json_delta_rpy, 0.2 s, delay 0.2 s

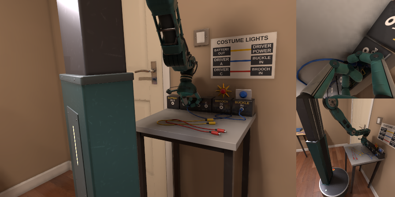R 473 283 22, 31 13 -94, 87 36 33, 21, tips 0 29 103, 12 7 133, -11 7 133. Base. Camera -265 -487 273, 52 84 -18, 84 -54 -5

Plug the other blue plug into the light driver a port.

{"arm": {"position": {"x": -5.9, "y": -2.3, "z": -1.1}, "grip": 0.04, "thumb": {"thumb_x": 0.0, "thumb_y": 1.0, "thumb_z": 1.1}}}
